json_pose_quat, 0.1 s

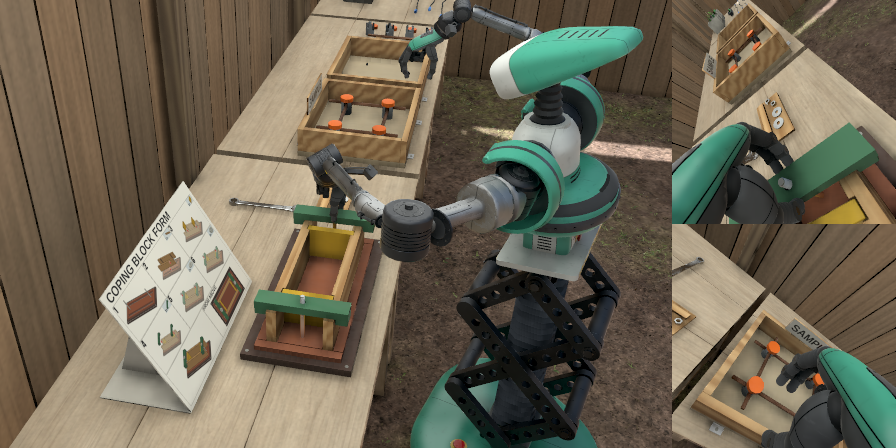R 500 -369 275, -1 -1 -100, 96 27 -1, 51, tips 14 14 125, 24 79 126, 6 80 126, -10 40 66, -22 39 60. L 463 205 133, 1 2 -100, -31 95 2, 35, tips 16 -21 124, 24 -71 125, 6 -71 125, -10 -43 56, -22 -42 51. Base. Camera -244 1580 1148, 38 -74 -56, -88 -47 3
{"right": {"position": [0.500, -0.369, 0.275], "rotation": [0.001, -0.606, -0.796, 0.004], "gripper": 0.051, "thumb": [0.014, 0.014, 0.125], "index": [0.024, 0.079, 0.126], "middle": [0.006, 0.080, 0.126], "ring": [-0.010, 0.040, 0.066], "little": [-0.022, 0.039, 0.060]}, "left": {"position": [0.463, 0.205, 0.133], "rotation": [0.008, -0.156, 0.988, 0.009], "gripper": 0.035, "thumb": [0.016, -0.021, 0.124], "index": [0.024, -0.071, 0.125], "middle": [0.006, -0.071, 0.125], "ring": [-0.010, -0.043, 0.056], "little": [-0.022, -0.042, 0.051]}, "base": [0.000, 0.000, 0.000]}

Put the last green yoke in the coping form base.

{"right": {"thumb": [0.015, 0.013, 0.125], "index": [0.024, 0.080, 0.126], "ring": [-0.010, 0.041, 0.066], "little": [-0.021, 0.039, 0.060]}, "left": {"position": [0.463, 0.205, 0.132], "rotation": [0.008, -0.156, 0.988, 0.010], "gripper": 0.020, "thumb": [0.017, -0.038, 0.120], "index": [0.023, -0.062, 0.123], "middle": [0.006, -0.063, 0.123]}}
